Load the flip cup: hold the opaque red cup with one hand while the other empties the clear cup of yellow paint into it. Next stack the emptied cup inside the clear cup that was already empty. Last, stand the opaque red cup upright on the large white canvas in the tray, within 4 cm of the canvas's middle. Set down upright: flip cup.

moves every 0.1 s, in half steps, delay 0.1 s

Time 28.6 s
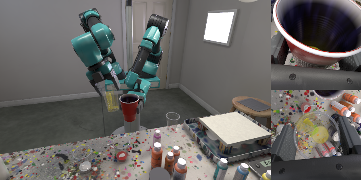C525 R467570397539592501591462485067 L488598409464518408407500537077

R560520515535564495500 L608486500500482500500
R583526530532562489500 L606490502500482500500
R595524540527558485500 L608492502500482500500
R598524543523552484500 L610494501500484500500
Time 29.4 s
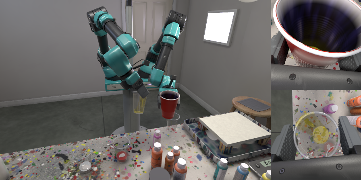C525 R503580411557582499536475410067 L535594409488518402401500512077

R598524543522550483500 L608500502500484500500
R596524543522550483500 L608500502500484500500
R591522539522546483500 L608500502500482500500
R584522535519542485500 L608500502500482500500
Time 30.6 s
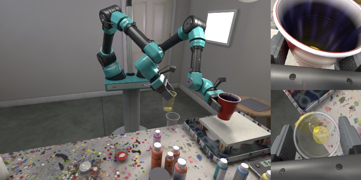C525 R538588425567572481473500404067 L606599410525518405403500474077

R500500500 L566524503500488500500
L545518503500492500500
L522508502
hold
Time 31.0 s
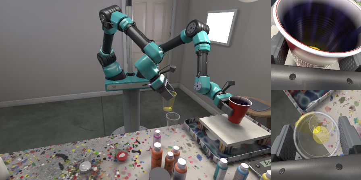C525 R538588425567572481473500404067 L619604411532518407405500467077

L500500500
hold
R502500499
R512508495
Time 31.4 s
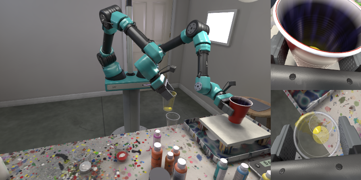C525 R538588425567572481473500404067 L619604411532518407405500467077

R525520493
R532538491498500499500
R532556491
R521568494
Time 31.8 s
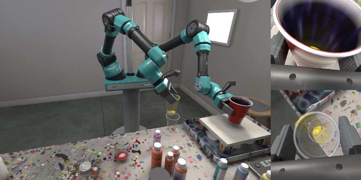C525 R543595423567572481473500404067 L619604411532518407405500467077

R507574498
R501566498
R498554499
R498538499
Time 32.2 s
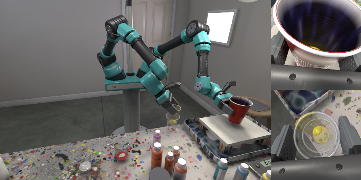C525 R545609423567572481473500404067 L619604411532518407405500467077

R500524500
R500510500
R499504502
hold
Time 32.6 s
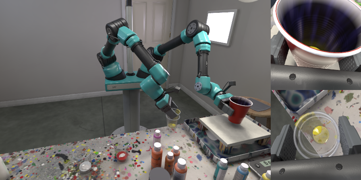C525 R545614423567572481473499404067 L619604411532518407405500467077

R500500500
hold
R500500500501500498526
hold
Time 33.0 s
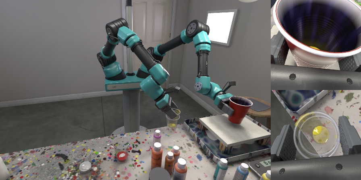C525 R545614423567572481473500404067 L619604411532518407405500467077

hold
hold
hold
hold
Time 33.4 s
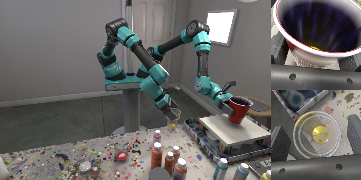C525 R545614423568571481473500404093 L619604411532518407405500467077

R498496501 L500504500
R493484502 L500510500
R484468504 L500518500
R476452505 L500524500
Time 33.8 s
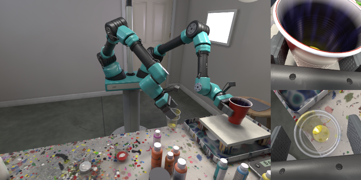C525 R544612423568571481473500404093 L619606411532518407405500467077

R467438507 L500524500
R459426511 L500522500
R457420512 L500518500
R457424512 L500512500
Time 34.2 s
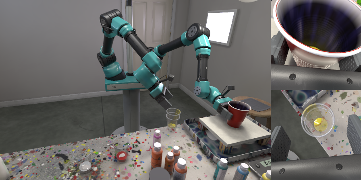C525 R536597425568571481473500404093 L619611411532518407405500468077

R464438510 L500506500
R471454508
R482472505 L498504499500500500500
hold
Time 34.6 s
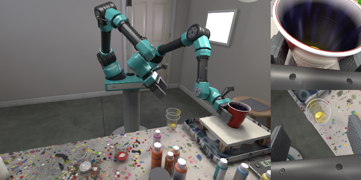C525 R528585428568571481473500404093 L620612411532517407405500467077

R500498500
hold
hold
L500500500500500500500
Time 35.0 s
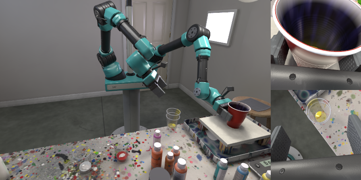C525 R528584428568571481473500404093 L619612411532517407405500467077

hold
hold
hold
L500500500500500500517
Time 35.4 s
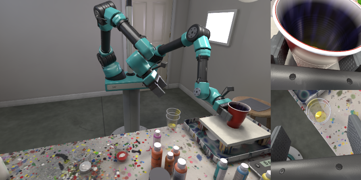C525 R528584428568571481473500404093 L619612411532517407405500467077

hold
hold
hold
L499500504
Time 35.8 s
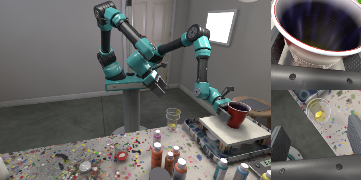C525 R528584428568571481473500404093 L620612411532517407405500467094

L494502515
L489500530502500501500
L482496549
L478486562504500501500
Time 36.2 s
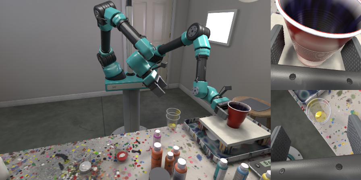C525 R528584428568571481473500404093 L618612416532518407405500467094

L477464566513500506500
L479440558522500509500
L486424540530500511500
L493420525534500512500
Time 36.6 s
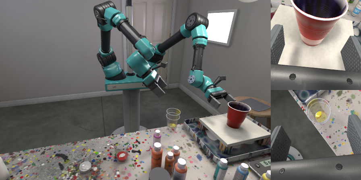C525 R528584428568571481473500404093 L613603429531530410406500467094

L495422517532500511500
L496432515528500510500
L495446511522500509500
L497460510517500505500
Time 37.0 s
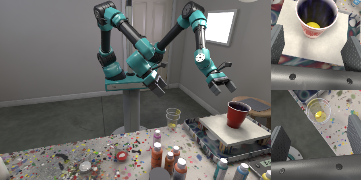C525 R528584428568571481473500404093 L612587433529551419406500467094

L496474505512502503500
L500486500
L501498498501500502500
hold
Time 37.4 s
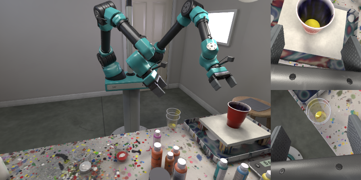C525 R528584428568571481473500404093 L611582434527557423405500467094

hold
hold
hold
hold
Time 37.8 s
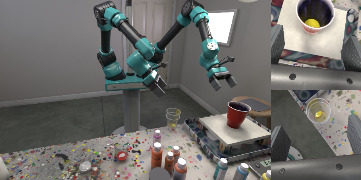C525 R528584428568571481473500404093 L611582434527557423406500467094

hold
hold
hold
hold
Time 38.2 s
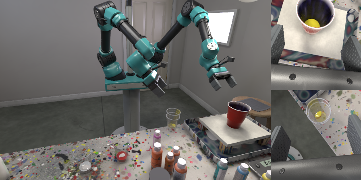C525 R528584428568571481473500404093 L611582434527557423406500467094

hold
hold
hold
hold
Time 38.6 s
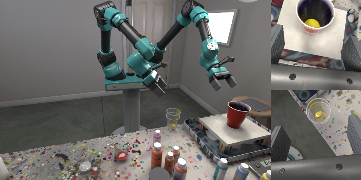C525 R528584428568571481473500404093 L611582434527557423406500467094

hold
hold
hold
hold
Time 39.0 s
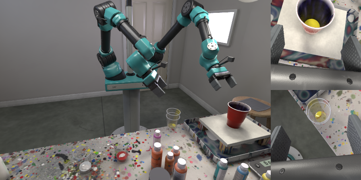C525 R528584428568571481473500404093 L611582434527557423406500467094

done
